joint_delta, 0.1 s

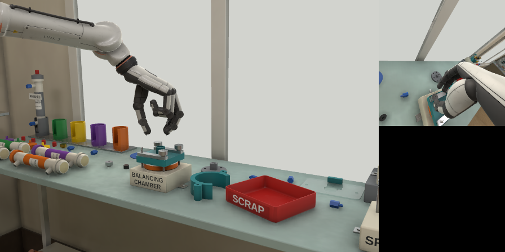R joints 27 6 94 -38 57 24, 584 -323 154, 0 0 -100, 56 -83 0, 36, tips 21 37 176, 33 95 178, 9 95 178, -14 57 94, -30 56 85. Torso joints 267. Camera -391 -882 375, 89 41 -19, 42 -91 -1

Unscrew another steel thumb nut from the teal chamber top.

R501501506501493505499t500501500i500500500m500500500r500500500l501500500
